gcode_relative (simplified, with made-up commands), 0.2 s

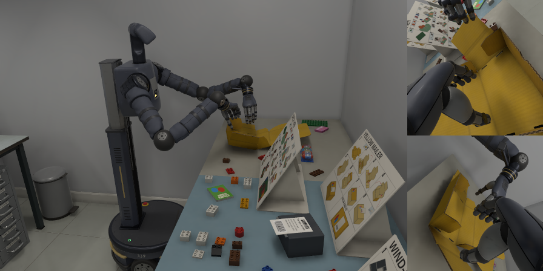R 542 -149 178, 34 18 -92, 13 96 24, 73, tips 15 3 124, 21 91 125, 4 91 125, -13 91 121, -26 89 109. L 629 39 129, 7 -1 -100, -2 100 -1, 78, tips 15 -3 125, 21 -96 127, 4 -95 126, -13 -94 122, -27 -91 108. Base. Camera 550 -1775 726, -9 93 -36, 100 8 -5

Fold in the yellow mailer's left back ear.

T1 G91 G1 X-0.3 Y-0.6 Z0.2 A0.0 B0.0 C0.0 S72.9
T2 G91 G1 X4.8 Y19.2 Z22.1 A-2.6 B-1.8 C3.9 S72.5
T2 M100 (thumb) -0.6 8.4 -1.5
T2 M100 (index) 0.0 3.8 -1.7
T2 M100 (middle) 0.1 1.2 -0.5
T2 M100 (ring) 0.1 5.4 0.0
T2 M100 (little) 0.4 5.9 2.6
